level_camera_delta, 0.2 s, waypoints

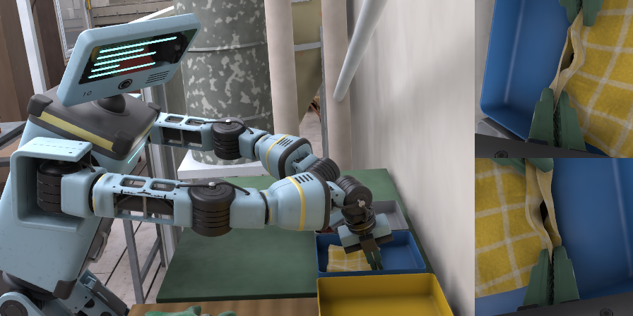R 261 693 1274, 28 94 19, 96 -27 -8, 3. L 270 681 1366, 52 82 -25, -83 55 7, 4. Base. Camera 720, -3 30 95, 100 9 0

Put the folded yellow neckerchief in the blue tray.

R501499500500500500502 L500499501500500500496
